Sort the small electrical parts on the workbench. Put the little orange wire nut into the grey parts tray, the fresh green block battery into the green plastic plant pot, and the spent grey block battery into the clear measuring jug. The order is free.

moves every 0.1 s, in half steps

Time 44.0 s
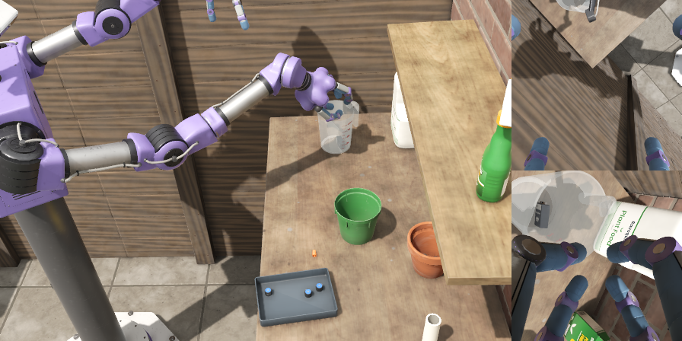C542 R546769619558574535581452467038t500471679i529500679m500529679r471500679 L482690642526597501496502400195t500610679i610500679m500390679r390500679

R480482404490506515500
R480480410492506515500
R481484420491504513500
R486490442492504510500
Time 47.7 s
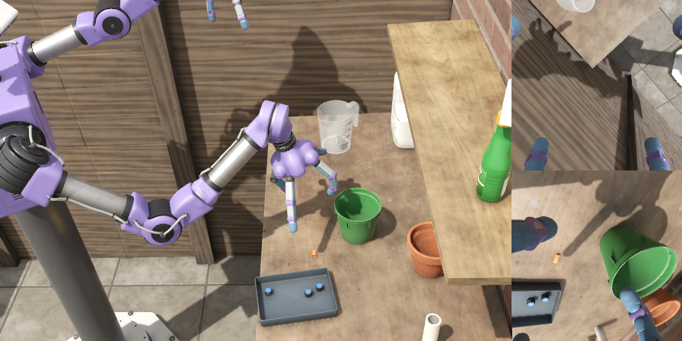C542 R519782535532595499588469464101t500433679i640500662m500554679r354500657 L482690642526597501496502400195t500610679i610500679m500390679r390500679

R494542415491504519500t500512500m500487494
R503552418494504522500t500512500m500488490
R510554431497504521500t500512500m500487485
R512554445501504520500t500512496m500488489
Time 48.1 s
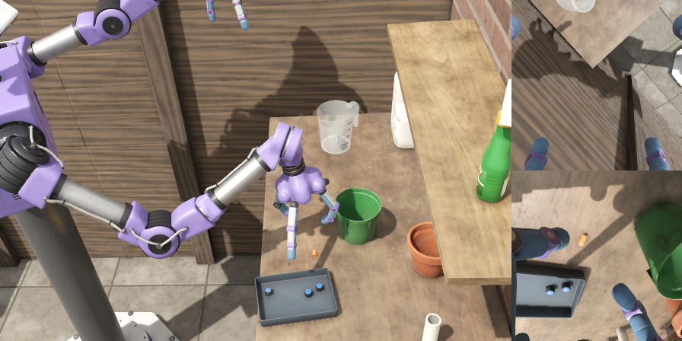C542 R519792518518598494591481463069t500449679i640500662m500537669r354500657 L482690642526597501496502400195t500610679i610500679m500390679r390500679

R510548462502504514500t500512491m500489494
R506540478502504508500t500510489m500497498
R502528491t500512489m500495500
R501516498500500500500t500512492
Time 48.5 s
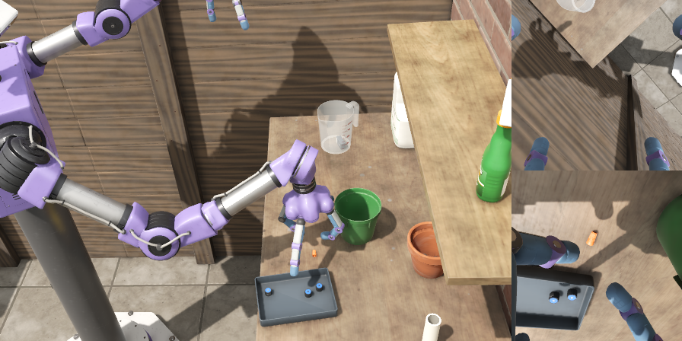C542 R520800512511599495591488460047t500462669i640500662m500529663r354500657 L482690642526597501496502400195t500610679i610500679m500390679r390500679

R500508500t500509496
Rt500505499
Rt500493503i505500495m500497498r500500501
Rt500495501i503500498m500494497r502500502
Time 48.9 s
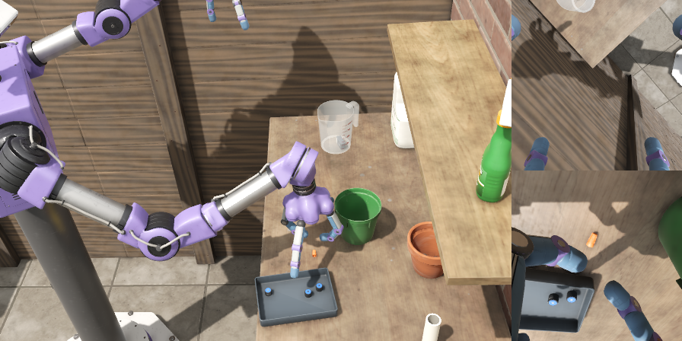C542 R520802512511599495591488460034t500471664i640500662m500525663r354500657 L482690642526597501496502400195t500610679i610500679m500390679r390500679

R500500500t500503499i506500495m500501500r500500501
R500510500501502502500i505500496m500502501
R501532502501506504500i503500497r496500496
R499554504503508505500m500502501r497500497
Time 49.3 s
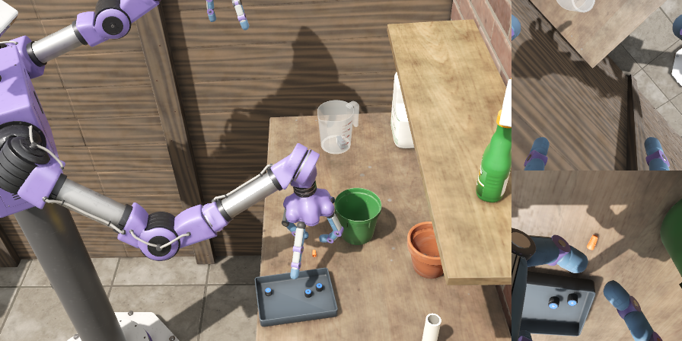C542 R520803512510599495591489459032t500474663i645500659m500525662r356500660 L482690642526597501496502400195t500610679i610500679m500390679r390500679

R499566504503508505500i502500498r497500497
R501564502503506505500i504500496
R500550500
R500534500
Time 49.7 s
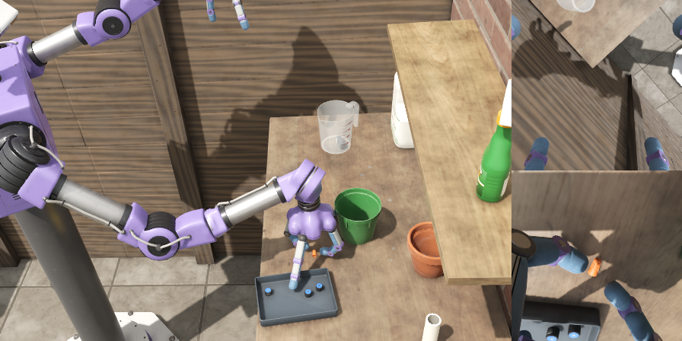C542 R520817513505600497589494454032t500474663i643500660m500526663r357500660 L482690642526597501496502400195t500610679i610500679m500390679r390500679

R500520500
R500510500
hold
Rt500499500
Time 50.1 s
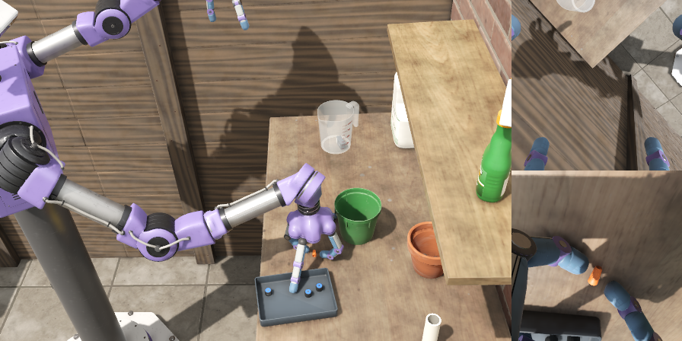C542 R520820513506600497589493455032t500475662i643500660m500526663r357500660 L482690642526597501496502400195t500610679i610500679m500390679r390500679

Rt500499501
hold
Rt500504501i503500497m500495500r497500498
hold
Rt500504501m500495500
Rt500504500m500495500
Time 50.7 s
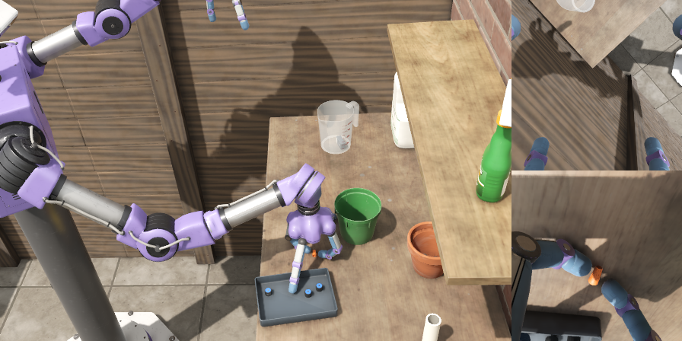C542 R520820513506600497589493455022t500479663i642500661m500521663r355500658 L482690642526597501496502400195t500610679i610500679m500390679r390500679

Rt500504500m500495500
Rt500505501m500495500
Rt500504501m500495500
Rt500504501m500495500
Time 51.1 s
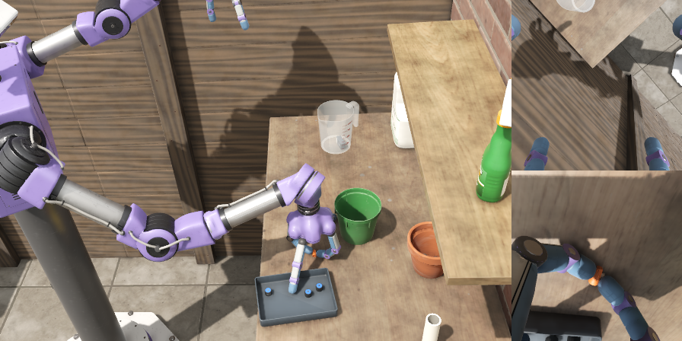C542 R519820513506600497589493455010t500485663i642500661m500515663r354500657 L482690642526597501496502400195t500610679i610500679m500390679r390500679

Rt500505500m500494499
Rt500505500m500494499
Rt500500499i503500497m500498498
Rt500501497i501500499m500495495r504500503
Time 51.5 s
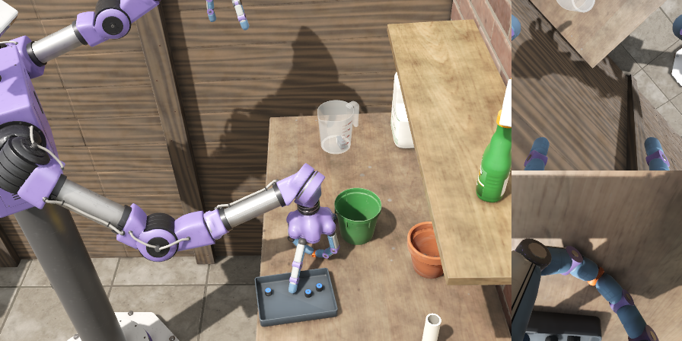C542 R520820513506600497589493455005t500488663i642500661m500513663r354500658 L482690642526597501496502400195t500610679i610500679m500390679r390500679

R500500500t500502497i499500501r507500506
R500492500t500503498i498500502m500495497r507500506
R500484500t500503499i497500502m500497499r507500505
R500478500t500503499i497500502m500496499r508500506
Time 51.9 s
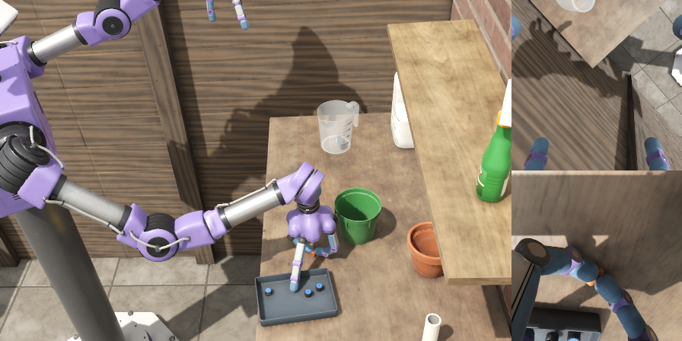C542 R519818513506600497589493455003t500489662i638500664m500511662r363500665 L482690642526597501496502400195t500610679i610500679m500390679r390500679

R500472500t500503498i496500503m500496497r508500506
R500464500t500504497i492500505m500494496r508500505
R500466500t500505497i492500505m500493496r508500505
Ri492500505r508500505
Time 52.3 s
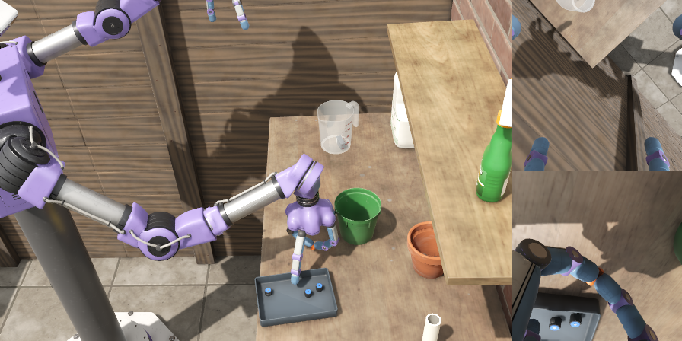C542 R519811513506600497589493455002t500489662i630500670m500511663r373500671 L482690642526597501496502400195t500610679i610500679m500390679r390500679

Ri492500505m500493495r508500505
Rt500505496i492500505r508500504
Ri492500504
R498494499498500499500r504500502
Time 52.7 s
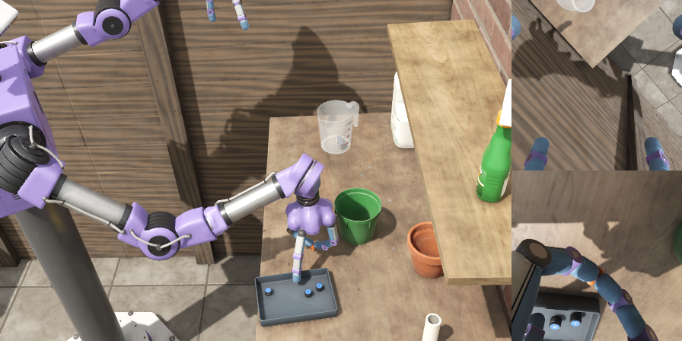C542 R519811513506600497589493455002t500489663i621500675m500511663r381500676 L482690642526597501496502400195t500610679i610500679m500390679r390500679

R494484493495498497500i496500502r503500501
R487474481494496493500i496500502r503500501
R481470462494492491500
R480472439495488489500
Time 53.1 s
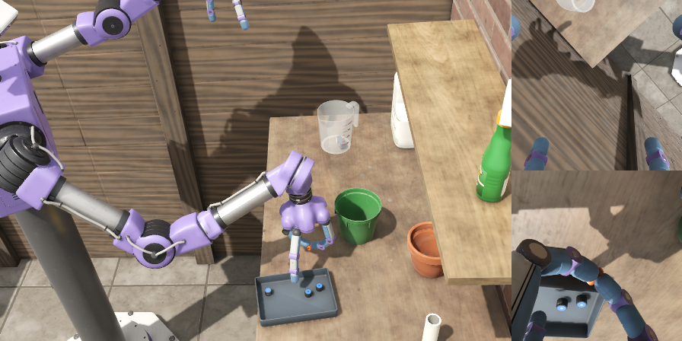C542 R517807509511599493590487458002t500489663i617500677m500511663r385500677 L482690642526597501496502400195t500610679i610500679m500390679r390500679

R480480416497484488500
R482486401499480490500
R484488395499478490500
R485486398500478492500
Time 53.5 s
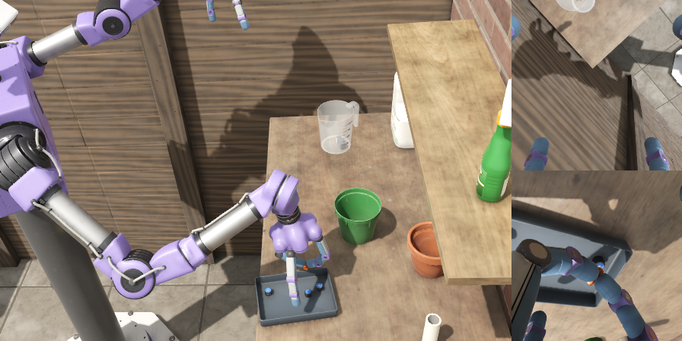C542 R513803487521597493594478473002t500489663i616500677m500511663r385500677 L482690642526597501496502400195t500610679i610500679m500390679r390500679

R485486407501480496500
R488488425499484498500
R490496447499488498500
R494502469500492500500
